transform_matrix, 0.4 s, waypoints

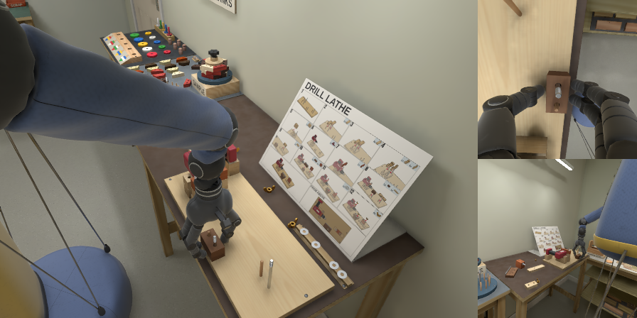R 471 -610 47, -1 -1 -100, -100 5 1, 46, tips 0 -35 176, 15 34 178, -15 34 178. Base. Camera 244 -1098 749, 41 66 -63, 85 -53 0
matrix: -0.055 -0.998 -0.011 0.471 -0.998 0.055 -0.007 -0.610 0.008 0.011 -1.000 0.047; gripper: 0.046; thumb: 0.000 -0.035 0.176; index: 0.015 0.034 0.178; middle: -0.015 0.034 0.178
base: 0.000 0.000 0.000

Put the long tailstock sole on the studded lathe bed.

matrix: -0.055 -0.998 -0.011 0.472 -0.998 0.055 -0.007 -0.610 0.008 0.011 -1.000 0.070; gripper: 0.050; thumb: 0.000 -0.037 0.176; index: 0.015 0.036 0.178; middle: -0.015 0.036 0.178
